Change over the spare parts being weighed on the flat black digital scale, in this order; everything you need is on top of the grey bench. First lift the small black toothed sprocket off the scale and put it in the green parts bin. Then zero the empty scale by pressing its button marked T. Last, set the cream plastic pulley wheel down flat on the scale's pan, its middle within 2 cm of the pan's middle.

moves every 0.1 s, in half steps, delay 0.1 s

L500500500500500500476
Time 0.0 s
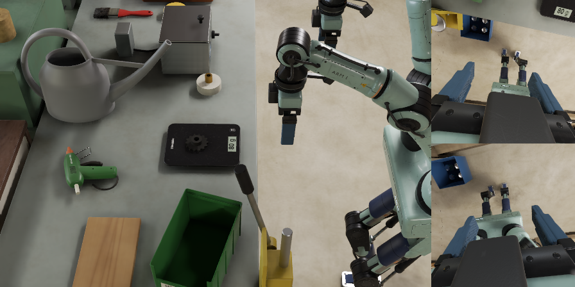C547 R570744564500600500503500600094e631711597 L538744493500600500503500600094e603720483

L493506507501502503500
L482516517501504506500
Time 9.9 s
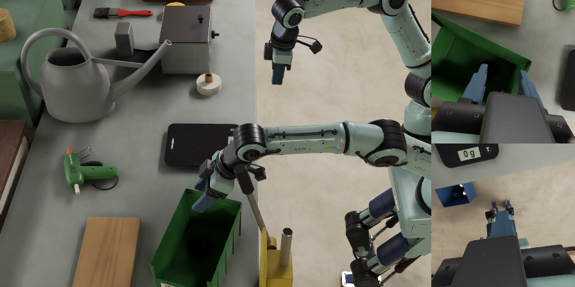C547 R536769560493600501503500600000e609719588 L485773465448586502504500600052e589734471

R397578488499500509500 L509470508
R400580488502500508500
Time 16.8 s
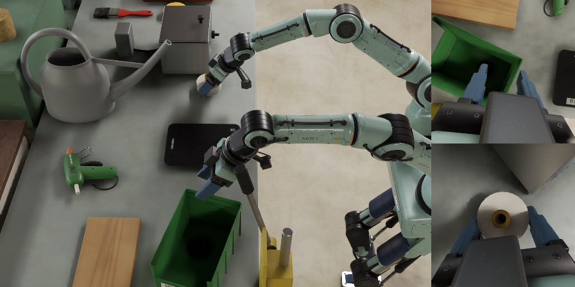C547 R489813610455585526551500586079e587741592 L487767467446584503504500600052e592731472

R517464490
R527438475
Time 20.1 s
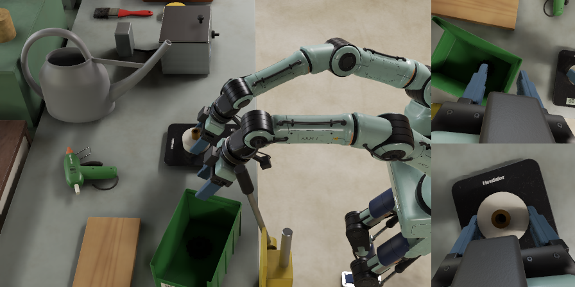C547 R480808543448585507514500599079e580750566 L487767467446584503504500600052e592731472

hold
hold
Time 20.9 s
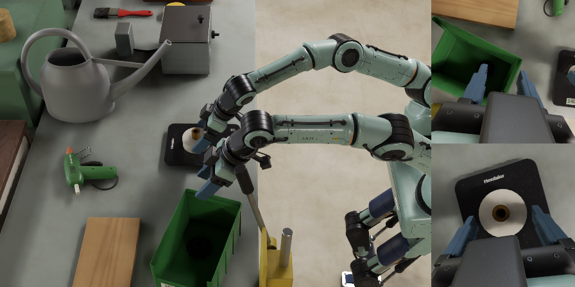C547 R484802543448585507514500599094e583744567 L487767467446584503504500600052e592731472

R563412499
R570414504
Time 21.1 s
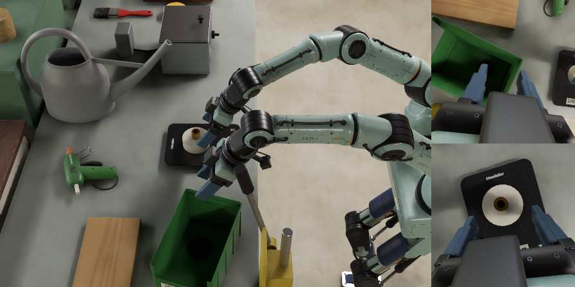C547 R487797542448585507514500599094e585741567 L487767467446584503504500600052e592731472

R571422509
R564438512
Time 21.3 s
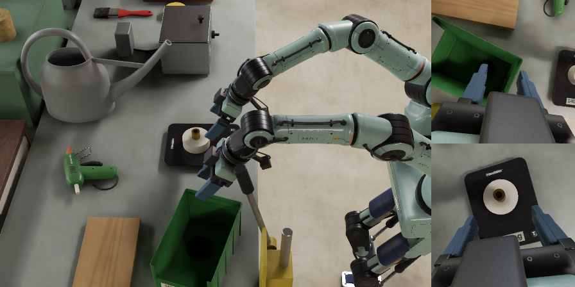C547 R494789543448585507514500599094e590734570 L487767467446584503504500600052e592731472

R550454512
R533472508
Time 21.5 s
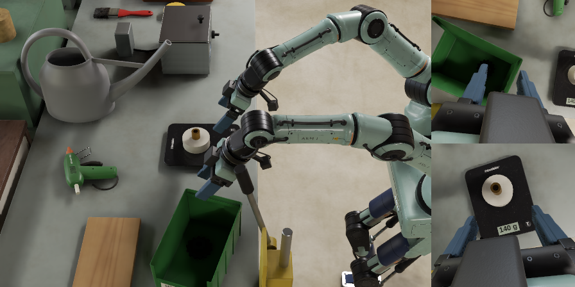C547 R500783544448585507514500599094e597726573 L487767467446584503504500600052e592731472

hold
hold
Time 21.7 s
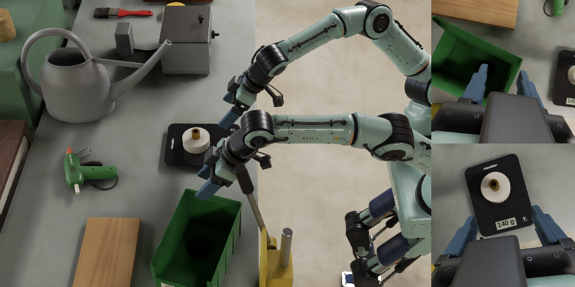C547 R502781545448585507514500599094e599725574 L487767467446584503504500600052e592731472

R500498500
hold
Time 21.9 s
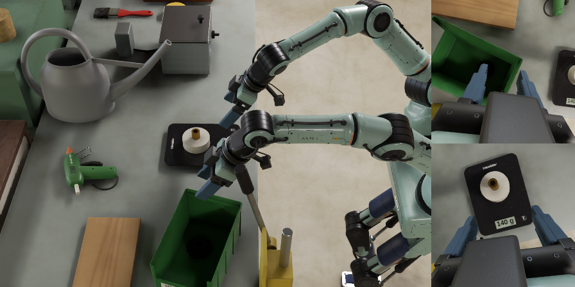C547 R502781545448585507514500599094e599725574 L487767467446584503504500600052e592731472

hold
hold
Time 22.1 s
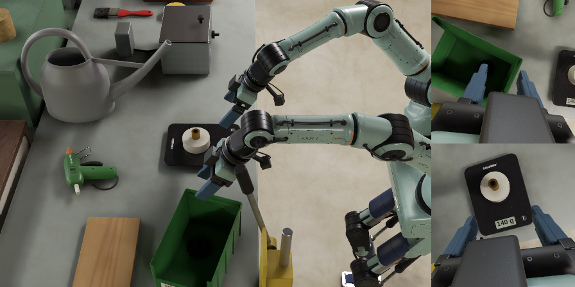C547 R502781545448585507514500599094e599725574 L487767467446584503504500600052e592731472

hold
hold
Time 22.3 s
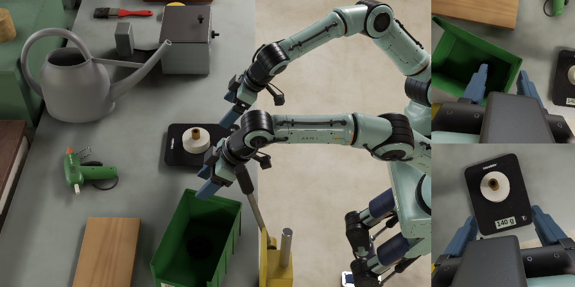C547 R502781545448585507514500599094e599725574 L487767467446584503504500600052e592731472

hold
hold
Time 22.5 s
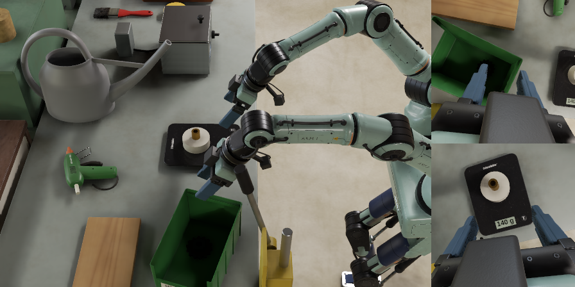C547 R502781545448585507514500599094e599725574 L487767467446584503504500600052e592731472

hold
hold
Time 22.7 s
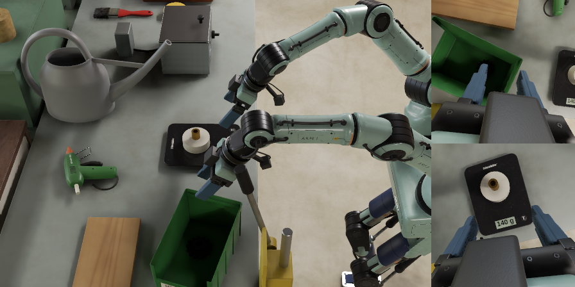C547 R502781545448585507514500599094e599725574 L487767467446584503504500600052e592731472

hold
hold
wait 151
done
